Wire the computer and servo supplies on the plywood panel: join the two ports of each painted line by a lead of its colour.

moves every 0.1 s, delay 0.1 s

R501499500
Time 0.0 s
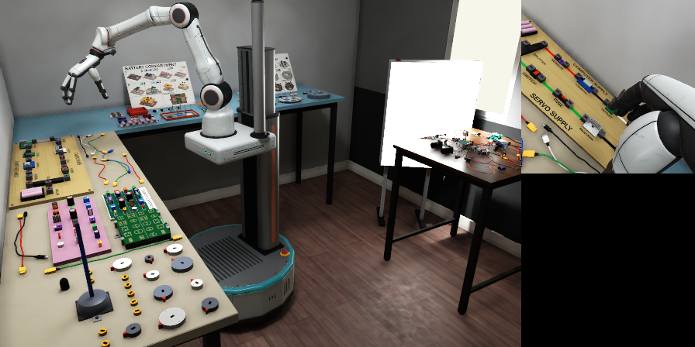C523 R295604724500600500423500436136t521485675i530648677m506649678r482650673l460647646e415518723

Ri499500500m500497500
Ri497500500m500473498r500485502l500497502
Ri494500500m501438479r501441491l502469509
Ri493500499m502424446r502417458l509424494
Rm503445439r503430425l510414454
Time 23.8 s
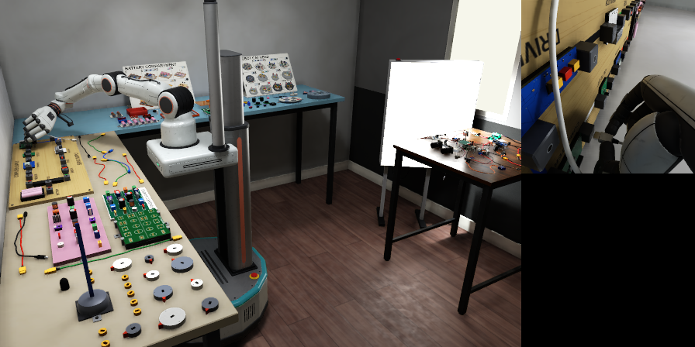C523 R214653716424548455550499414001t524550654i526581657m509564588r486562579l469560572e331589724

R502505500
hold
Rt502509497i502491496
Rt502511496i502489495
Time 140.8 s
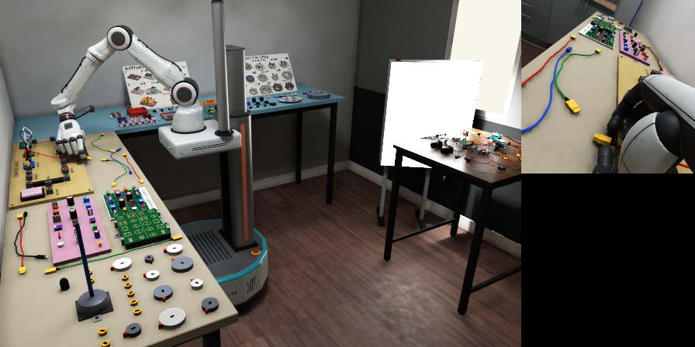C523 R299666684523597491532484407013t524543654i525591657m509562605r486557594l470555585e343540727

Rt500502501i500497500
Rt500504501i500495500
Rt500504500i500495500
Rt500503500i501495500
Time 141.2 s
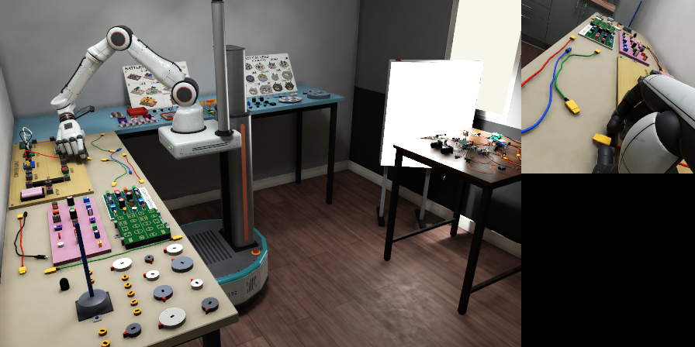C523 R299666684523597491532484407007t524546655i525587657m509562605r486557594l470555585e343540727

Rt500502500i501494500
Rt500502500i501494500
Rt500503500i500494500
Rt500502499i500497498
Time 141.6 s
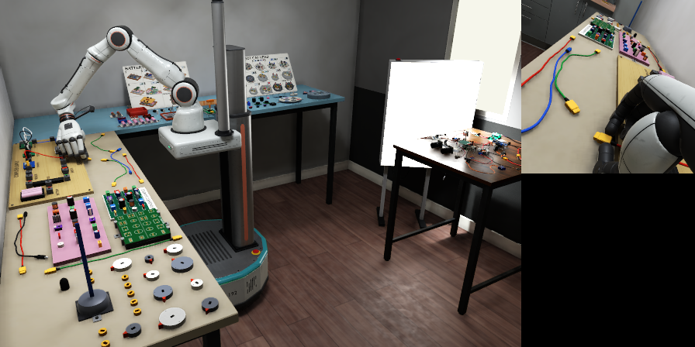C523 R299666684523597491532484407003t524548655i526582658m509562605r486557594l470555585e343540727

Rt501508496i502491495m500500497r500500497l500501497
Rt502515492i503486491m500499495r500500496l501500496
Rt502516492i503485491r500500496l501501496
R502496500t502517492i503484492m500500495r500500496l501501496
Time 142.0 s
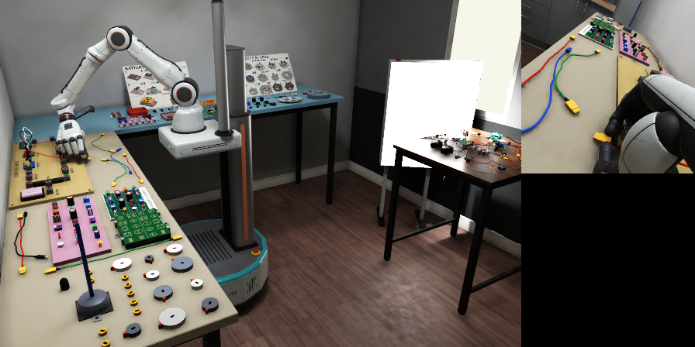C523 R299666684523597491532484407000t525549654i526580656m509561601r486557590l470556581e344540727

R502493500m500500495r500501496
R501489500t502514494r500501496l501501497
R501487500t502513495i501483489m500500496r500501496l500501497
R501490501t501508497i499486491m500500496r500501496l500501497
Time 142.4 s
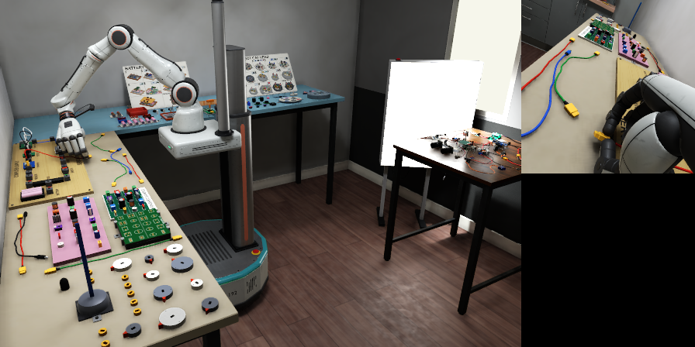C523 R299663684523597491532484406000t525553652i530580658m509561596r486558586l470557577e346537727

Rt501504499i495491494m500500496r500501496l500501497
Rt502503499i491493494m500501496r500501496l500501497
Rt503504499i499492494r500501497l500501497
R501499500i501493495m500502498r499502498
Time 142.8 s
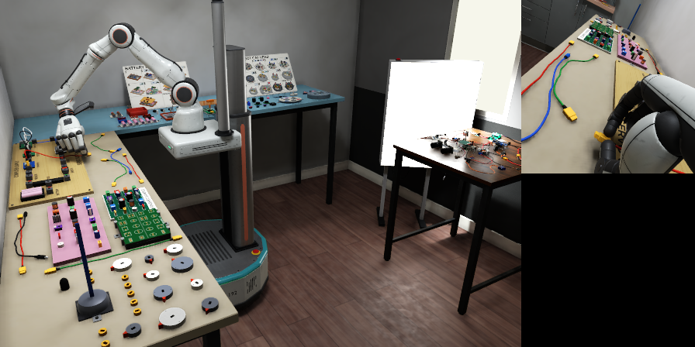C523 R299661684523597491532484407000t525551653i526579657m509562590r486559581l469559573e346537727

hold
R496499497503500502500t501503499i501495496r499502499
R490499494507500505500t501502500
R487500491509499507500i501496497m500501500
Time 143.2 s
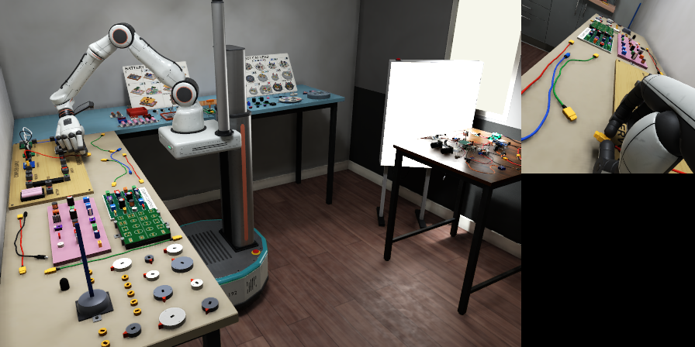C523 R297661683520598496532490406000t526551653i526580657m509563589r485561579l469559572e347537725

R487502491509499508500
R491504494506500506500i501495497
R497505498
R500504500t500501500i500498499
